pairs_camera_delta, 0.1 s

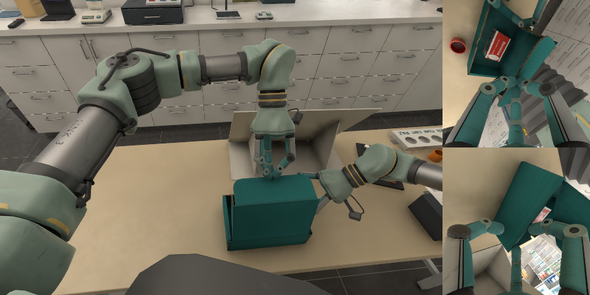R 222 159 630, -72 52 45, -69 -47 -56, 45, tips 0 -30 133, 26 15 132, -26 15 133. L 117 57 501, 5 97 24, 90 7 -43, 1, tips 0 9 147, 8 -3 147, -6 -5 148. Base. Camera 623, 0 -70 -71

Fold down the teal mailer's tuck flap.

R: position x=+2 y=+7 z=+6 rotation rx=+0.0 ry=+0.6 rz=-0.3 grip=+1 thumb thumb_x=+0 thumb_y=+1 thumb_z=+0 index index_x=+3 index_y=-6 index_z=+2 middle middle_x=-5 middle_y=-6 middle_z=+1 | L: position x=+1 y=-9 z=-22 rotation rx=+2.7 ry=-0.4 rz=+0.4 grip=-1 thumb thumb_x=+0 thumb_y=-4 thumb_z=-2 index index_x=-5 index_y=+2 index_z=-3 middle middle_x=+5 middle_y=+2 middle_z=-3 | base forward=+0 left=+0 turn_left=+0.0
